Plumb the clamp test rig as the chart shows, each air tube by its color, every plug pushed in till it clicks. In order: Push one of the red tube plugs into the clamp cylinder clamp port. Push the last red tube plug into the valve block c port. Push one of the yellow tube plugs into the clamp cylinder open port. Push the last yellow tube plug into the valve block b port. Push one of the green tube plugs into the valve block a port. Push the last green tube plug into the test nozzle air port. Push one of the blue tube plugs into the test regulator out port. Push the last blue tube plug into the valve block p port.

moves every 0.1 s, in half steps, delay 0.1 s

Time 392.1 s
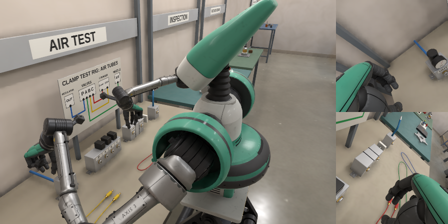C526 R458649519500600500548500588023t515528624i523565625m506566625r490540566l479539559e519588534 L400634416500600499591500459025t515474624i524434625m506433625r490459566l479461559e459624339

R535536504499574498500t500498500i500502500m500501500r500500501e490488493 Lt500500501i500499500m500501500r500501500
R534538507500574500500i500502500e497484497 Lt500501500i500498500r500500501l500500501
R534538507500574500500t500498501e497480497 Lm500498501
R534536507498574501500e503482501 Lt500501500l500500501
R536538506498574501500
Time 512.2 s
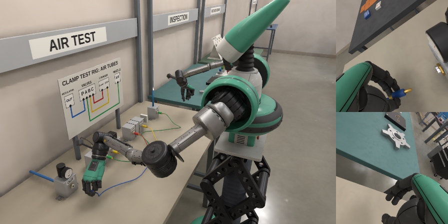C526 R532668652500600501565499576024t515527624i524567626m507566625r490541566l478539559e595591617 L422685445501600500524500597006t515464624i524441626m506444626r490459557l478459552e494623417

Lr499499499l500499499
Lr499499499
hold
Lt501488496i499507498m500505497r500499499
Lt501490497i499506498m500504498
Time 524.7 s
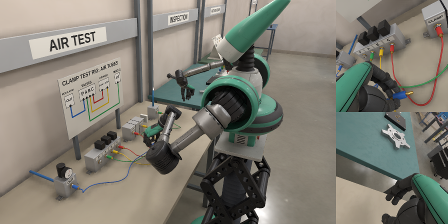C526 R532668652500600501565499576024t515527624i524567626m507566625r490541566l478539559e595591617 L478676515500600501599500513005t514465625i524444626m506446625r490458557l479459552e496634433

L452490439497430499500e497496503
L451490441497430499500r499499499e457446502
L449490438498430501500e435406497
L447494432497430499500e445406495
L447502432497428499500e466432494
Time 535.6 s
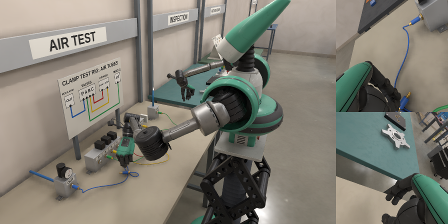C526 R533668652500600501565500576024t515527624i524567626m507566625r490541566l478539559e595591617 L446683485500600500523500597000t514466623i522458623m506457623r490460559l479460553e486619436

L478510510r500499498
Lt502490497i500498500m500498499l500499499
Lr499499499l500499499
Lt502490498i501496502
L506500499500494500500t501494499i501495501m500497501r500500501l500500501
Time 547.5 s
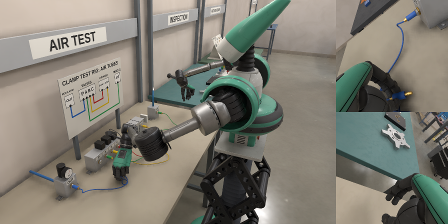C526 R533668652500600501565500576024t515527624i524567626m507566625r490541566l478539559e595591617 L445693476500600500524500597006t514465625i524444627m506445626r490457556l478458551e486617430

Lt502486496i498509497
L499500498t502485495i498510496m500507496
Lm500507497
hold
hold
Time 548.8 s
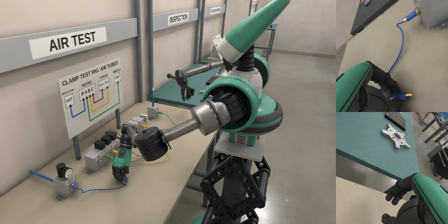C526 R532668652500600501565499576024t515527624i524567626m507566625r490541566l478539559e595591617 L445693476500600500524500597005t513465624i524444626m506445625r490457556l478458551e486617430

Lt502507500i501491499m500489500r500502509l501502507
Lt502509500i500490499m500489500
Lt501509501i499493500m500493501r500501505l500500504
Lm500498500r500500502
Lt500504500i499500500
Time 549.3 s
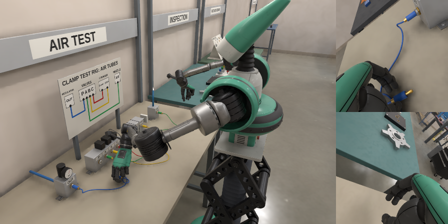C526 R532668652500600501565499576024t515527624i524567626m507566625r490541566l478539559e595591617 L445693476500600500524500597025t515473624i524433625m506433625r490459565l479461559e486617430

L500496500t500503500r500500501l500500501
L500486500i500501500
L501476502t500500501
L501474502t500498500
L500478500t500497500
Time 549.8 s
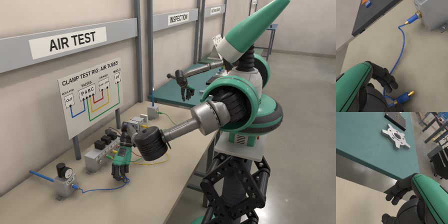C526 R532668652500600501565499576024t515527624i524567626m507566625r490541566l478539559e595591617 L445689477500600500524500597027t515475625i523434625m506433625r490459566l479461560e486616429

hold
L500496500
hold
hold
L501504502500488500500
L502508504500478500500
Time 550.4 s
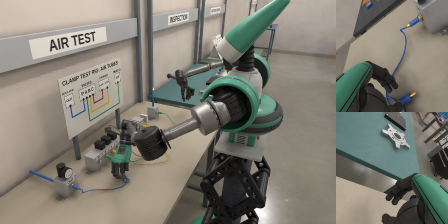C526 R532668652500600501565499576024t515527624i524567626m507566625r490541566l478539559e595591617 L445688476500600500521500598024t515473624i523434625m506433625r490459566l479461560e486616430

L503516505500476500500
L502520504500480500500
L501522502500488500500
L500520500
L500516500
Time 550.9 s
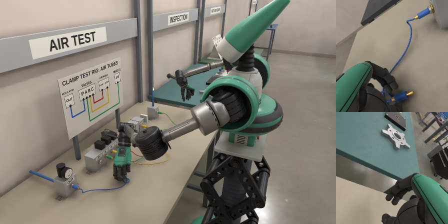C526 R532668652500600501565499576024t515527624i524567626m507566625r490541566l478539559e595591617 L445693477500600500507500600024t515473624i523434625m506433625r490459566l479461560e487619434

L502510499
hold
L501508497
hold
hold
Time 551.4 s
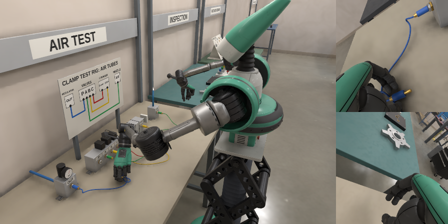C526 R533668652500600501565500576024t515527624i524567626m507566625r490541566l478539559e595591617 L445693478500600500507500600024t515473624i523434625m506433625r490459566l479461560e487619434

hold
hold
hold
hold
L501500497t500499500m500501500
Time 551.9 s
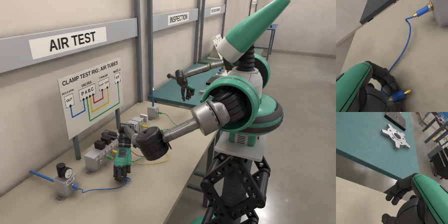C526 R533668652500600501565500576024t515527624i524567626m507566625r490541566l478539559e595591617 L445693478500600501507499600024t515473624i523434625m506433625r490459566l479461560e487619434

L501494497
L501494497t500495499i500502500m500502499r500500499l500500499
L501496497t500497500i500503500m500503500r500501500l501500500
L501502497t500497500i500501500m500502500
L502506499t500501501i500501501m500500501r500500501
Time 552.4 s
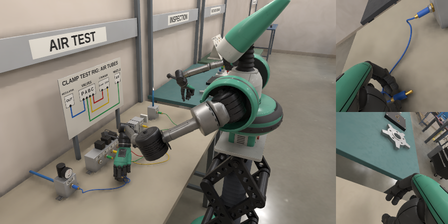C526 R532668652500600501565499576024t515527624i524567626m507566625r490541566l478539559e595591617 L445693477500600500507500600018t515469624i523436625m506436625r490460566l479461559e487619434

L500508500t500499500i500501500m500501500
L500508500t500493498i500504499m500503499r500499498l500500498
Lt500501500i500501500m500501500r500500499l499500500
hold
Lr500500501l500500501
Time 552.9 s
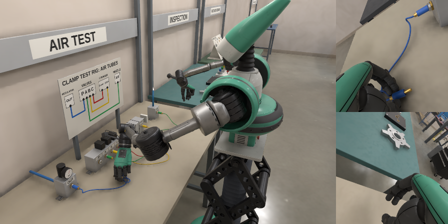C526 R533668652500600501565500576024t515527624i524567626m507566625r490541566l478539559e595591617 L445694477500600500507500600015t515468624i523438625m506437625r490460565l478461559e487619434

Lt501502501
Lt501500501i500503500m500502500
Lt500497501i500505500m500505500
Lt500496500i500506500
Lt500495500i500506500m500505500
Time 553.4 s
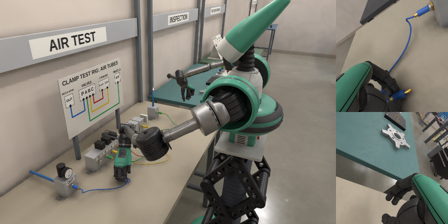C526 R533668652500600501565500576024t515527624i524567626m507566625r490541566l478539559e595591617 L445694477500600500507500600011t515468625i524442626m506441625r490460566l479461560e487619434

Lt500499500i500501500m500505500
Lm500505500
Lm500505500
Lt501495499i500504499m500501499
Lt501489497i499506498m500503498r500500498l500500499
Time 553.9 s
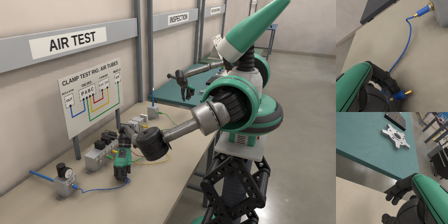C526 R533668652500600501565500576024t515527624i524567626m507566625r490541566l478539559e595591617 L445693477500600500507500600009t515468625i524443626m506445626r490460566l479461560e487619434

Lt502484495i499508497m500505496r500500497l500500497
Lt502484495i498508497l501500497
L501500497r500500497
L499494498m499505498r500500497l501499498
L494482505500506500500l500500498
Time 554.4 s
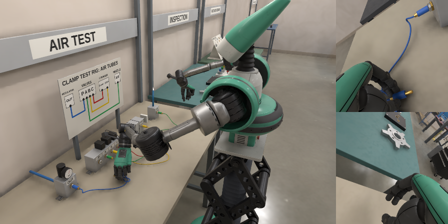C526 R532668652500600501565500576024t515527624i524567626m507566625r490541566l478539559e595591617 L445693477500600500507500600006t515466624i524444625m507445625r490460562l479460556e487619434

L489468518500512500500t501489497i499506498m499503499r500500497l500500498e490480507
L487464528500516500500l500500498
L485466534500518500500r500499497l500499498
L485476529500518500500m500504498l500499498
L488486521500514500500
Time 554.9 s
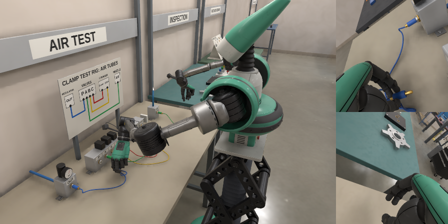C526 R532668652500600501565500576024t515527624i524567626m507566625r490541566l478539559e595591617 L442686484500600500521500598007t514466624i524444626m506445625r490459558l479459553e485615437

L492494510r499499498l500499498
L497498503
hold
Lr500498499
L500500500
L489498501501500502500
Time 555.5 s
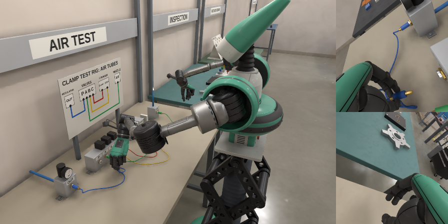C526 R532668652500600501565499576024t515527624i524567626m507566625r490541566l478539559e595591617 L441685485500600500523500597007t514466625i524444626m506445625r490457556l478458551e484615438

L475498503502498504500
L464496508502498504500
L459496512502498504500
L459496512
L466498513
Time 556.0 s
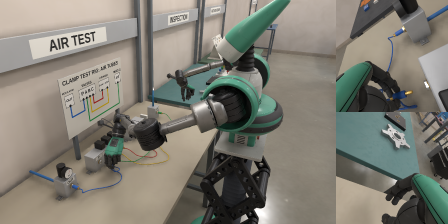C526 R532668652500600501565499576024t515527624i524567626m507566625r490541566l478539559e595591617 L432684487498600501522499598007t514466625i524444626m506445625r490457556l478458551e484614444

L475498512
L482498508
L487500506
L493500503
hold
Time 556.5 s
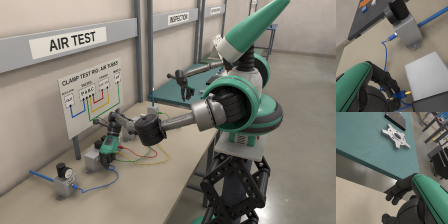C526 R532668652500600501565499576024t515527624i524567626m507566625r490541566l478539559e595591617 L428684489498600501522499598007t514466625i524444626m506445625r490457556l478458551e484614449

hold
hold
L495500503
L491500504
L488498508
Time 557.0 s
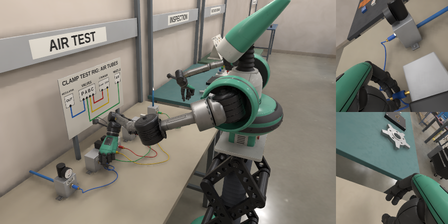C526 R532668652500600501565499576024t515527624i524567626m507566625r490541566l478539559e595591617 L427684490498600501522499598006t514466624i524444626m506445625r490457556l478458551e484614449

L485498511t502488497
L484498512t503487496i498507498m500505498
L484498512t503486495i498508497m500506497
L481498516t503486496i498509497
L479498516
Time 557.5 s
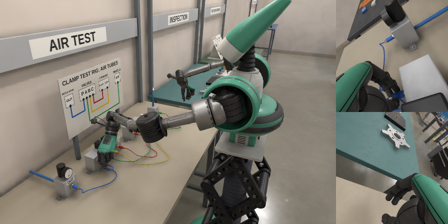C526 R533668651500600501564500576024t515527624i524567626m507566625r490541566l478539559e595591617 L425684491498600501521500598006t513464624i524442626m506444625r490457556l478458551e485614455

L483498515
L489500514
L494500507
L500500500
L502502495
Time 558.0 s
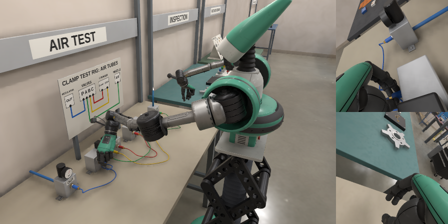C526 R533668652500600501565500576024t515527624i524567626m507566625r490541566l478539559e595591617 L424684491497600501521499598006t514464624i524442626m507444625r490457556l478458551e484614454

L506502493
hold
L505502496
hold
hold
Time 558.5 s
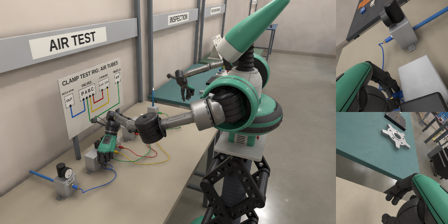C526 R532668652500600501565499576024t515527624i524567626m507566625r490541566l478539559e595591617 L425684491497600502522499598005t515464625i524442626m507446625r490457556l478458551e484614452

L502498499500500500500
hold
hold
L501500497
L502498499500500500500
hold
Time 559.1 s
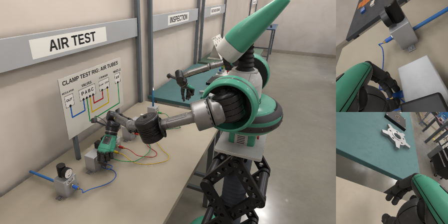C526 R532668652500600501565499576024t515527624i524567626m507566625r490541566l478539559e595591617 L425684491497600502522499598005t514464625i524442626m507446625r490457556l478458551e484614452

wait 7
Lt502488496m499505498r500500501
Lt501495497i499503498m499499499r500500503l500500502
Lt501505499i500494499m500491500r500502505l501502507
Lt501508500i500492499m500488500r500502506l501502505
L502498499t501509501i500491500m500488501l500501503
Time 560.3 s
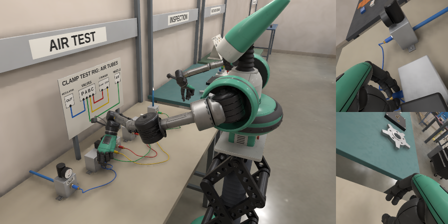C526 R532668652500600501565499576024t515527624i524567626m507566625r490541566l478539559e595591617 L425684491497600502522499598011t515466624i524440625m506441624r490458560l479460555e484614452

Lt500506501i500495500m500494501l500500502
Lt500502500m500499500r500500502
Lm500501500r500500502
L502496499r500500502l500500502
L508490494r500500502
